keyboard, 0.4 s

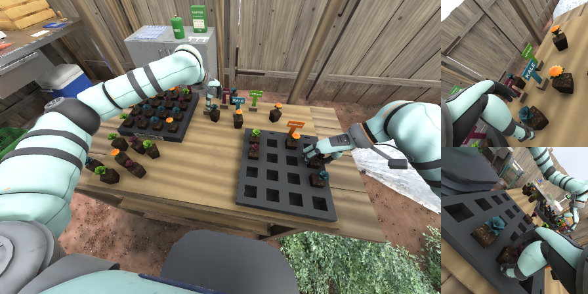R 281 407 227, 0 100 0, -98 0 18, 29, tips 14 19 104, 17 60 105, 3 60 105. L -34 362 467, 0 100 0, -50 0 -86, 64, tips 13 -1 105, 18 -77 106, 4 -77 105. Base. Head 10 46. Camera 466, -2 82 58, 100 3 0

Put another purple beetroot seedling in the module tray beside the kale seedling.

R> f1 x15 thumb -1 -8 2 index 0 4 2 middle 0 2 1 L> a1 f24 s2 x12 thumb 0 -8 0 index 0 8 0 middle 0 8 0
